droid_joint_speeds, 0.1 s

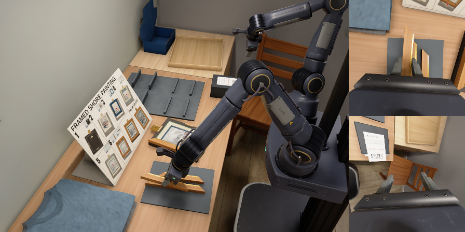R joints -27 -5 -25 118 118 -72 10, 355 -395 277, 15 -57 -81, 21 -78 59, 76. L joints -12 41 -49 102 -123 -25 -69, 527 374 73, 43 1 -90, 6 -100 2, 24. Torso joints 467. Base. Camera 256 1134 1080, 23 -73 -65, -95 -31 1

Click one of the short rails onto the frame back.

[0.00, 0.01, 0.00, -0.01, 0.00, 0.00, 0.00, 0.31, 0.00, -0.42, 0.70, 0.39, 0.81, 1.00, -0.23, 1.00, 0.000, 0.000, 0.000, 0.00]
